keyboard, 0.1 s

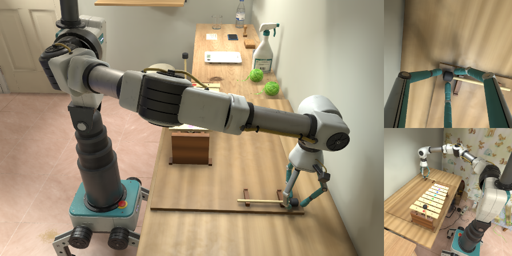R 294 670 592, 0 100 0, -95 0 33, 33, tips 0 -23 200, 20 11 200, -20 11 199. Base. Camera 699, 0 57 82, 100 0 0

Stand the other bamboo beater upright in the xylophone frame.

> x1 thumb 0 2 0 index -2 -1 0 middle 1 -1 0
